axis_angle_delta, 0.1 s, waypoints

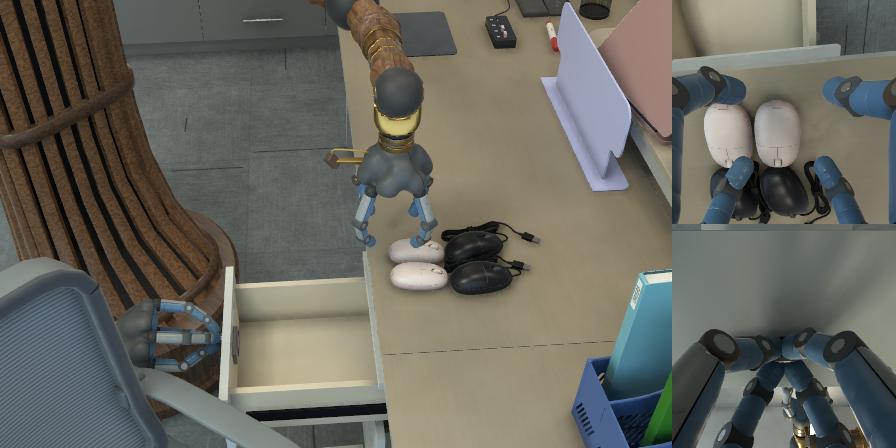R 574 -160 605, 69 70 -18, -41 59 70, 8, tips 0 -14 178, 12 -3 178, -1 14 177, -13 2 177. L 780 132 824, 0 0 -100, -100 9 0, 96, tips 0 58 179, 57 0 179, 0 -57 179, -57 0 179. Camera 1442 -749 1818, -50 55 -67, 75 66 -2

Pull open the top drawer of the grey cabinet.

right position: 0.0 -0.2 0.0; rotation: -0.65 0.74 -0.18 1.0; gripper: 0.0; thumb: -0.1 2.5 -1.8; index: -3.0 1.3 -2.3; middle: 0.4 -3.0 -2.2; ring: 3.0 -1.4 -2.3
left position: 0.1 0.0 0.0; rotation: -0.12 0.02 0.99 0.5; gripper: 9.6; thumb: 0.0 -0.1 0.0; index: 0.0 0.0 0.0; middle: 0.0 0.0 0.0; ring: 0.0 0.0 0.0
